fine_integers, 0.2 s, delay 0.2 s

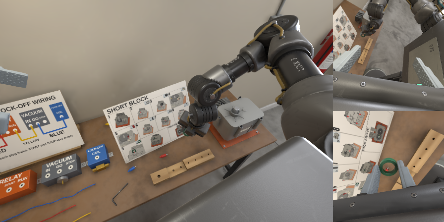R 422 -302 196, 30 -3 -95, -80 -55 -23, 37. L 332 70 664, -13 -82 -56, -96 -3 26, 110. Base. Camera 119 -35 804, 57 -30 -77, -47 -88 0
42218,-30223,19616,-26358,14313,-4225,3665,33242,6979,66424,17049,-14486,6118,11000,0,0,0

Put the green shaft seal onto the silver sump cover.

42282,-40901,22044,-23711,18703,-4656,0,33207,6844,66441,17062,-14497,6120,11000,-13,0,-5
